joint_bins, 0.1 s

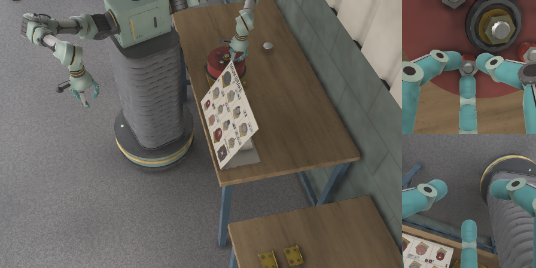R joints 153 53 -145 90 -94 112 5, 444 -428 324, 1 0 -100, -93 36 0, 50, tips 0 -33 147, 28 16 147, -28 17 146. L joints 121 65 -122 114 -104 102 -165, 392 349 149, -13 -6 -99, -99 -4 13, 18, tips 0 17 147, 16 -7 147, -13 -9 146. Torso joints 335. Base. Camera 1621 -578 1518, -52 31 -80, 51 86 0

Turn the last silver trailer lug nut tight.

128 128 128 128 128 128 128 90 128 128 128 128 128 128 128 128 128 126 128 131 128 126 130 170 39 128 128 128 128 128 128 128 128 128 128 128 128 128
